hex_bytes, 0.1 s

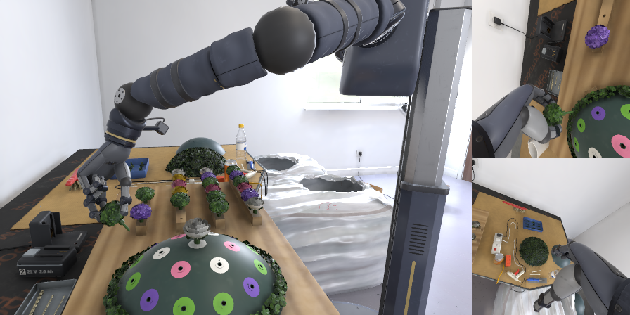R 160 -133 1440, 0 100 0, -93 0 37, 96, tips 15 -12 123, 21 106 124, 4 106 125, -13 107 122, -28 104 102. L -241 255 566, 22 86 -45, 88 -38 -29, 38, tips 15 -19 124, 24 -72 125, 6 -72 125, -10 -43 56, -22 -42 51. Base. Camera 471, 0 24 97, 100 -1 0

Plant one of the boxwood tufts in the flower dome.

80080080080080080000080080080080080080080080080080080080080080080073085F8BB7BE85E85EC30800800800800800800800800800800800800800800800800800800
